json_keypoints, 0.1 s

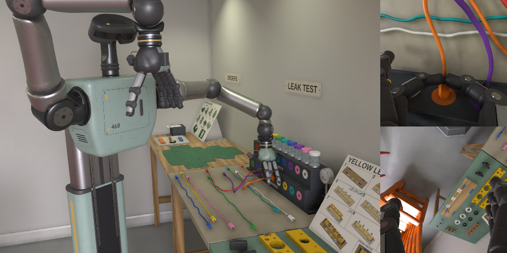R 456 -165 510, 0 0 -100, 0 100 0, 126, tips 0 -75 145, 23 74 147, 0 74 147, -23 74 147. L 326 640 49, 12 -14 -98, -79 59 -18, 0, tips 0 11 131, 23 -77 145, 0 -7 133, -23 -89 140. Base. Camera 1111 -754 628, -66 73 -20, 75 66 -4
{"right": {"points": [456.0, -164.8, 629.7, 455.8, -237.8, 509.7, 455.8, -91.7, 509.7], "thumb": [0.0, -75.3, 145.1], "index": [23.0, 73.6, 146.7], "middle": [0.0, 73.6, 146.7], "ring": [-23.0, 73.6, 146.7]}, "left": {"points": [312.2, 657.2, 167.1, 318.2, 646.2, 47.3, 333.9, 634.4, 50.8], "thumb": [0.0, 10.6, 130.9], "index": [23.0, -77.2, 145.5], "middle": [0.0, -6.9, 132.8], "ring": [-23.0, -88.6, 140.3]}, "base": [0.0, 0.0, 0.000]}

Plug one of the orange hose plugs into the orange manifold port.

{"right": {"points": [457.0, -163.5, 629.5, 456.8, -236.6, 509.5, 456.8, -90.5, 509.5]}, "left": {"points": [312.2, 655.4, 165.2, 319.0, 644.6, 45.4, 334.7, 632.7, 49.1], "thumb": [0.0, -5.7, 118.8], "index": [23.0, -77.1, 145.5], "middle": [0.0, 17.4, 113.7], "ring": [-23.0, -88.9, 140.3]}, "base": [0.1, 0.3, 0.000]}
